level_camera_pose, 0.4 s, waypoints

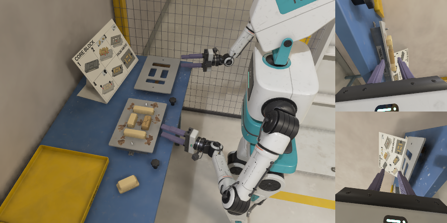R 91 1004 1346, -100 0 -4, 0 100 0, 47. L -15 1067 880, -90 0 44, 0 -100 0, 47. Base. Camera 1942, 0 73 69, 100 0 0
R523751586400500496500600500047 L496767470410500544500400500047 B500500500

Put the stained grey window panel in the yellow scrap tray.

L494769471410500544500400500024
